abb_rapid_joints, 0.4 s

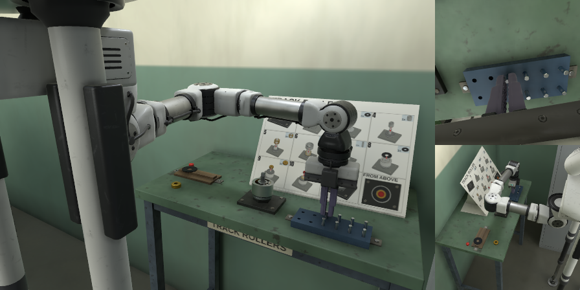R joints -9 94 91 108 87 88 77, 582 -338 41, 1 -1 -100, 7 -100 1, 5. Torso joints 620. Base. Camera -85 -439 387, 82 50 -29, 52 -85 0
MoveAbsJ [-9.4,93.5,90.5,108.2,87.2,88.1,77.2], vmax, fine, tool0;
g_MoveTo 5.5;
Set_torso [620.0];
Set_base [0.0,0.0,0.0];

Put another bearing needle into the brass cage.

MoveAbsJ [-9.8,95.7,87.8,108.3,84.3,90.1,77.4], vmax, fine, tool0;
g_MoveTo 0.0;
